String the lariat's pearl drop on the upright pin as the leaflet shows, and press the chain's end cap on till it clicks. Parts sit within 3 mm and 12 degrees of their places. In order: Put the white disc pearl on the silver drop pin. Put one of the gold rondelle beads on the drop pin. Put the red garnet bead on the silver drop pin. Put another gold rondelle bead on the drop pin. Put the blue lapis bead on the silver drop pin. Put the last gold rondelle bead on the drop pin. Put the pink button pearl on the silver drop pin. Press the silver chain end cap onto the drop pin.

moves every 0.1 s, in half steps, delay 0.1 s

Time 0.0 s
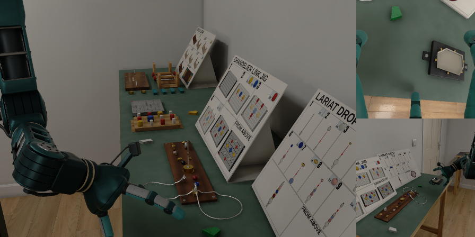C520 R485607391573568493495496400148t500416653i573542653m427542653e412565437

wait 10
R500496500
R500486500e500486500
R500478500e500476500
R500480500e500476500
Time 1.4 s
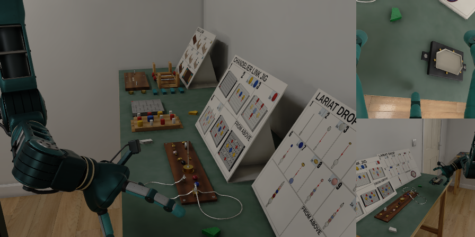C520 R485604391573568493495496400148t500416653i573542653m427542653e412564437

hold
hold
hold
hold
R507492520503500500500t500502500i499499500m501499500
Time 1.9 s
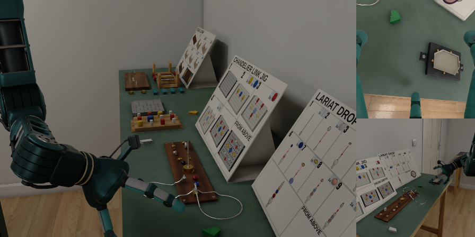C520 R485603391573568493495496400148t500416653i573542653m427542653e412561436

R518484543506502499500t500507500i494497500m506497500
R526478566510504500500t500512500i490494500m510494500
R529474579512504501500t500511500i490494500m510494500
R527472592512504501500t500508500i491495500m509495500
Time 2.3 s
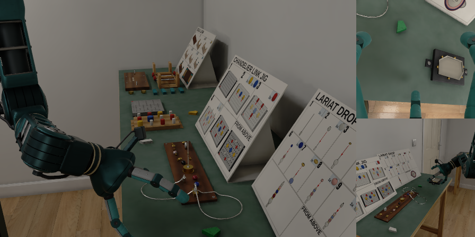C520 R488600399573568495493500400137t500423653i567538653m433538653e411563442

R525472598513504500500t500505500i491495500m509495500
R520474601514504501500t500504500i491495500m509495500
R516474603516506502500t500506500i491495500m509495500
R509476606515506503500t500507500i491495500m509495500
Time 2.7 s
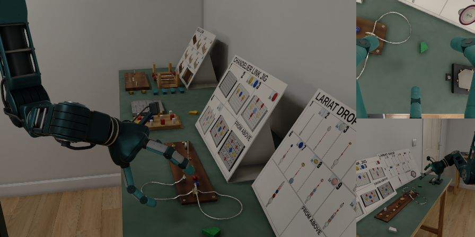C520 R493594419572569498490508401113t500432653i555532653m445532653e408566453

R503478607515504503500t500508500i490494500m510494500
R496480606515504503500t500508500i490494500m510494500
R492482606515504506500t500508500i490494498m510494498
R484486605515506506500t500508499i490494492m510494492
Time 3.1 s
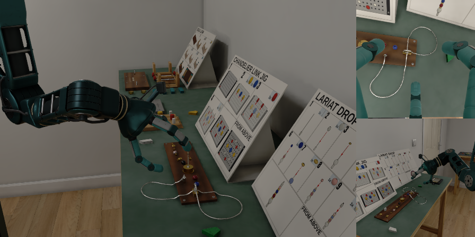C520 R494590442570572503485518403090t500442653i544525653m456525653e401567463

R478488603515506506500t500508500i490494488m510494488
R473490597514504508500t500510498i489494486m511494486
R472492589512504507500t500512493i490494491m510494491
R472496571510504507500t500512489i491495495m509495495
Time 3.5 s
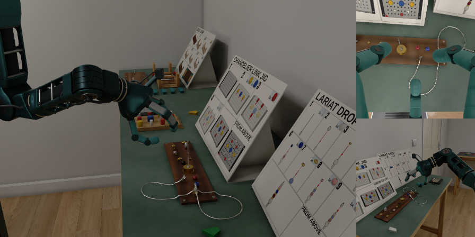C520 R489587464565575507479527406061t500452652i530517641m470517641e390567469

R476498557508502506500t500512487i492495499m508495499
R486498532t500511491i495497500m505497500
R494500511503500500500t500509495i496497500m504497500
Rt500507498i496498500m504498500
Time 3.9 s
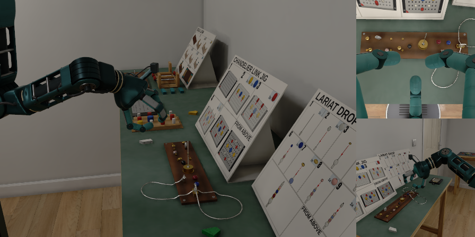C520 R484587476562578510476531408035t500469638i520512637m480512637e383566469

Rt500505500
Rt500504500
Rt500502499i499500499m501500499
Rt500505497i494497496m506497496
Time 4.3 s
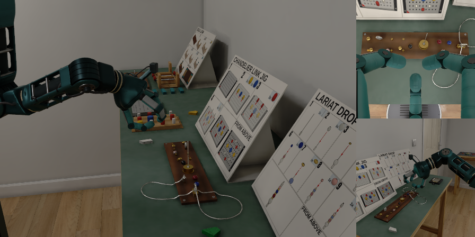C520 R484587476563577510476531408024t500477637i516510637m484510637e382566470

Rt500502500i499500500m501500500
Rt500502500i498499499m502499499
Rt500505498i494497496m506497496
Rt500502501i502501501m498501501
hold
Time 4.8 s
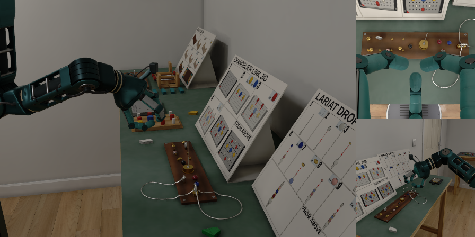C520 R484587476563577510476531408016t500481635i513507634m487507634e382566470

R503502502500500503500
R513512517499500514500
R525522536497500525500
R537532555495500531500
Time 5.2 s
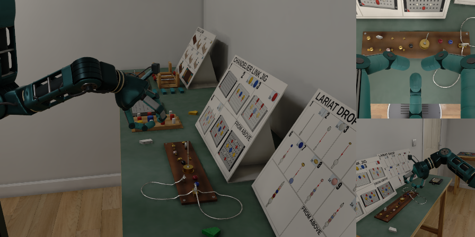C520 R485588477559580510474530408020t500482637i516509636m484509636e385566469

R543540566493500532500
R545546570496498532500
R545550573496498532500
R545554570496500532500
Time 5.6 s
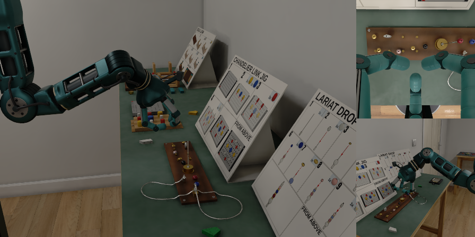C520 R494598492537593506468518407020t500481637i516509636m484509636e407567467

R543556566496500532500
R537558557496500532500
R531554545496498529500
R520546527495498526500
